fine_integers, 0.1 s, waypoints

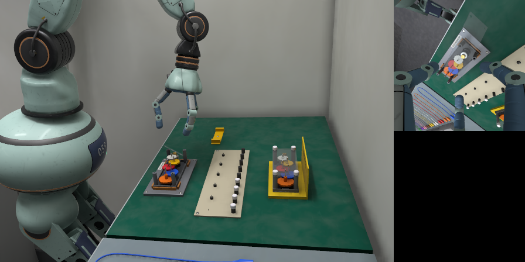R 322 -96 127, -22 -22 -95, 98 -4 -22, 79, tips 0 -48 147, 41 24 147, -42 24 147. Base. Camera 426 -980 475, -6 92 -38, 100 3 -8
32160,-9570,12678,22086,21723,-4995,7948,0,-4771,14685,4109,2375,14657,-4155,2413,14660,0,0,0

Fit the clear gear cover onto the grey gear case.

32273,-9465,12600,20265,23429,-5854,7924,0,-4790,14686,4084,2350,14654,-4196,2376,14656,33,46,0
